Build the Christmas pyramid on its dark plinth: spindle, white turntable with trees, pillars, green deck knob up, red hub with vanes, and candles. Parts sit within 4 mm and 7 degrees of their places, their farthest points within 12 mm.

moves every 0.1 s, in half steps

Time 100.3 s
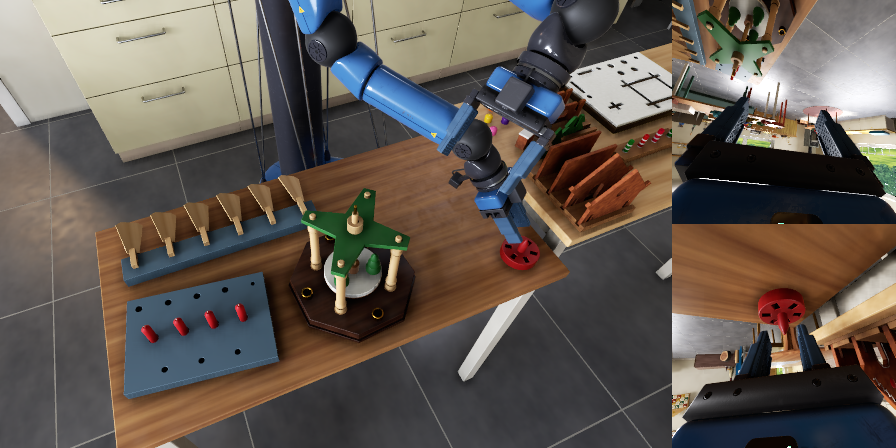C552 R592678382554577465555500584039e497608445 L546608358449572453567500426094e559565463

R502502499
R508510493
R516520488
R521528484
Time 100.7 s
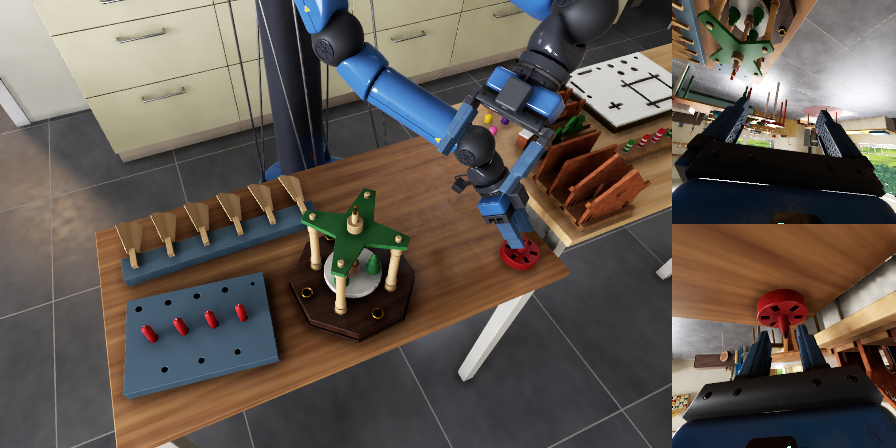C552 R594682380554577465555500584039e500607443 L546608358449572453567500426094e559565463

R522530486
R518526487
R513518491
R505508496
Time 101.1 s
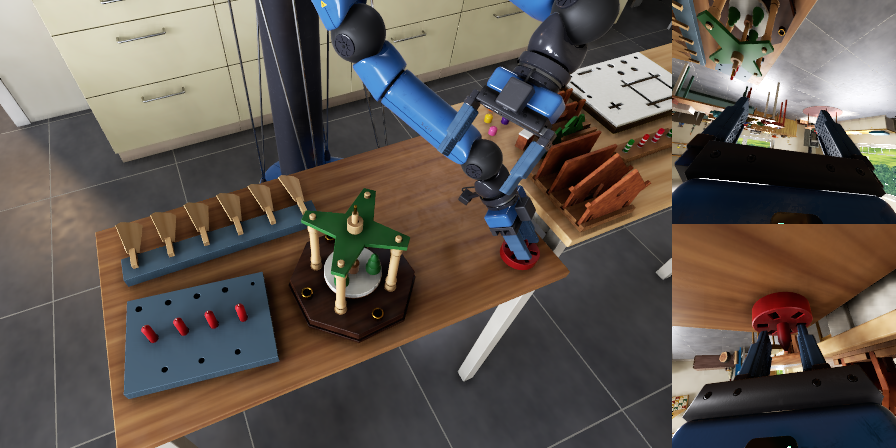C552 R598687377554577465555500584039e509601437 L546608358449572453567500426094e559565463

R500502500
hold
R500498500500500500462
hold
hold
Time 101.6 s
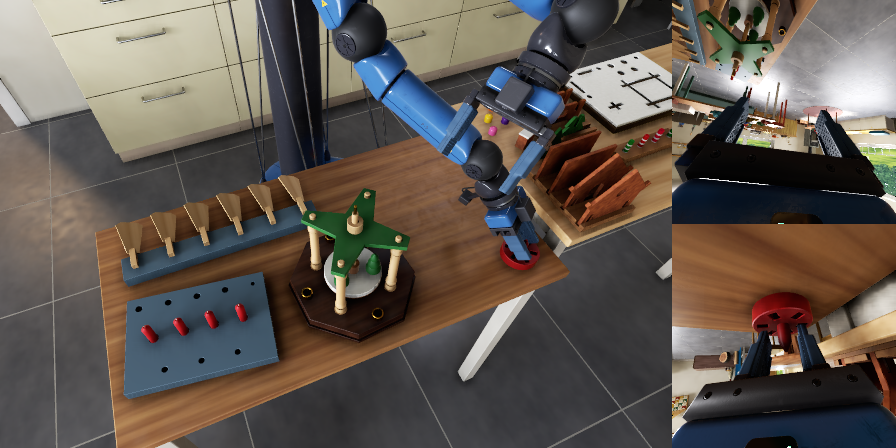C552 R598687377554577465555500584039e510600436 L546608358449572453567500426094e559565463

hold
hold
hold
hold
hold
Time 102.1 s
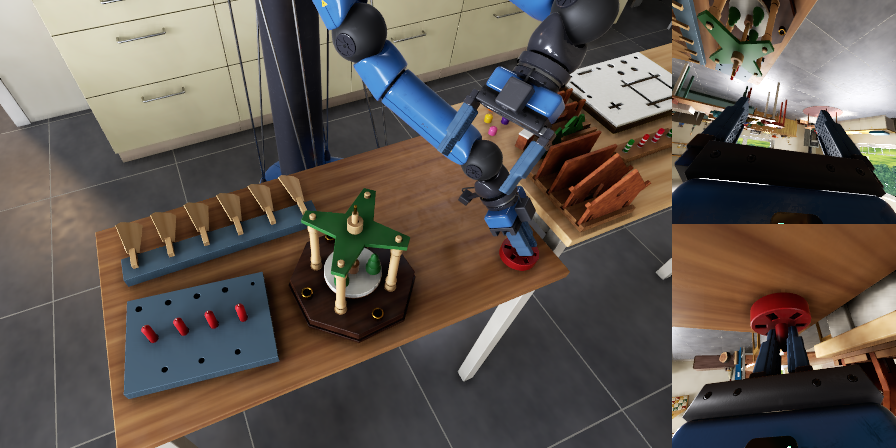C552 R598687377554577465555500584015e510600436 L546608358449572453567500426094e559565463

R501496502
R501488502
R500478500
R500472500
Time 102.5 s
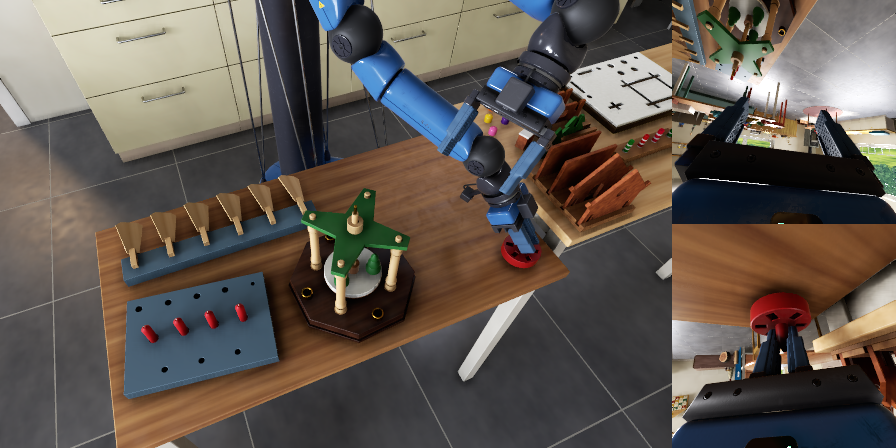C552 R598684378554577465555500584015e508602438 L546608358449572453567500426094e559565463

R498472501
R498476501
R498486501
hold
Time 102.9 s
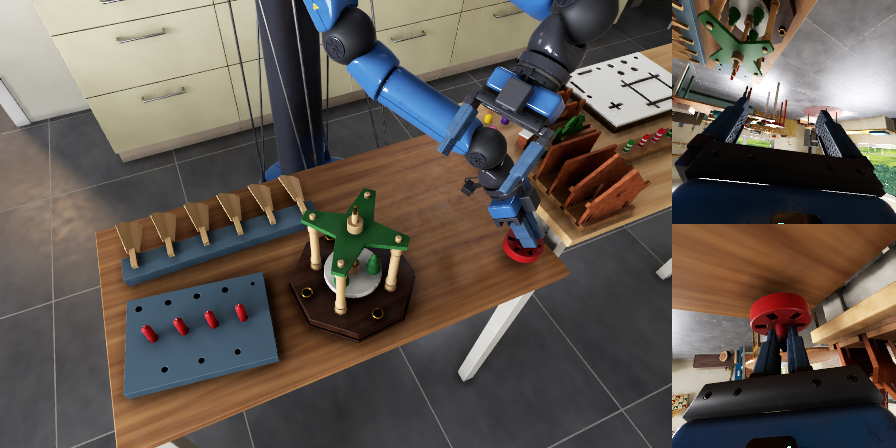C552 R598680378554577465555500584015e505604440 L546608358449572453567500426094e559565463

R502498499
hold
hold
B496500500
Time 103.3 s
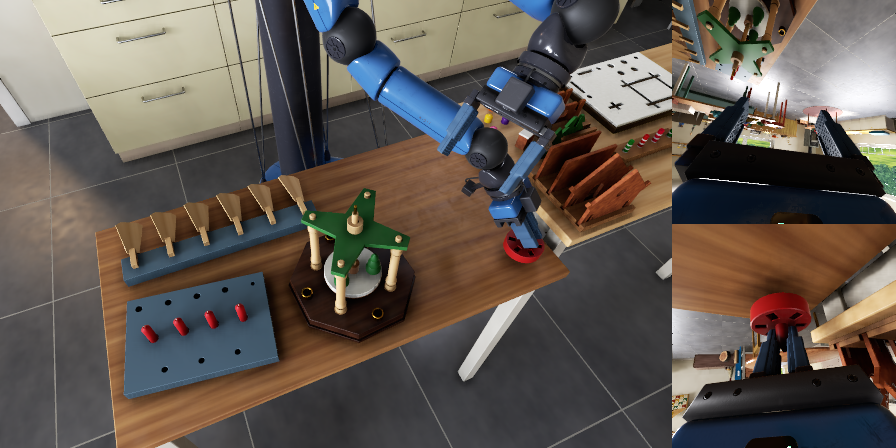C552 R598680378554577465555500584015e505604439 L546608358449572453567500426094e559565463

B483499501
B467497501
B456496502
B453496502
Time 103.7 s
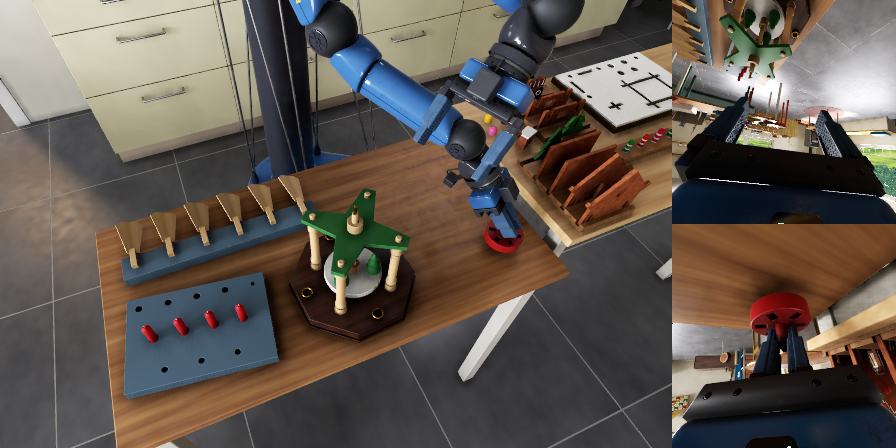C552 R587680387554577465554500584015e496604447 L535609367449572453567500426094e550565471

B458496501
B471497500
B489499501
hold
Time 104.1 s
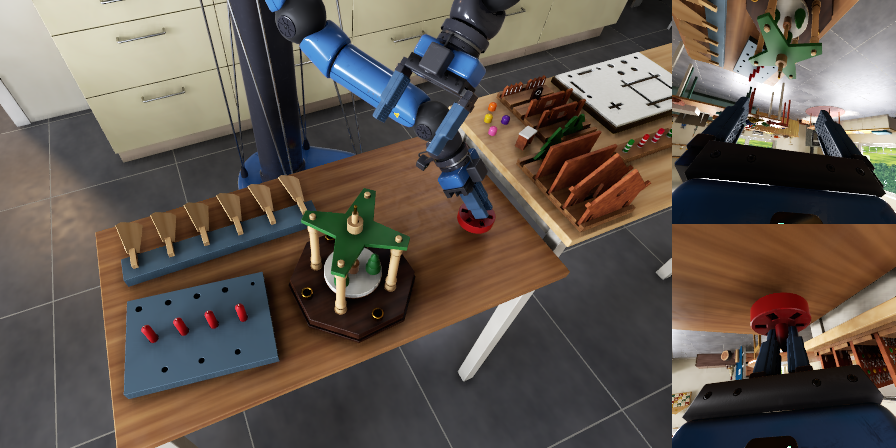C552 R577679395555576465554500584015e485604456 L525607375450572453568499426094e539565480

hold
hold
hold
hold
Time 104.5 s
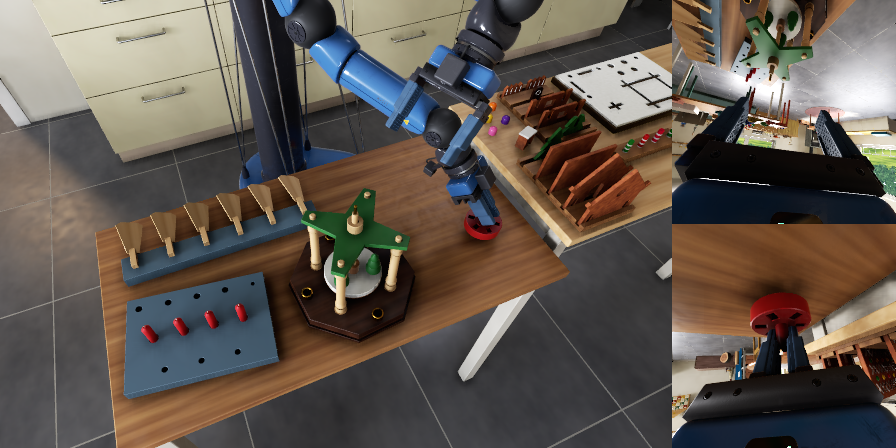C552 R580680393554577465554500584015e487604455 L528609373449572453568500426094e540565479

hold
hold
hold
hold
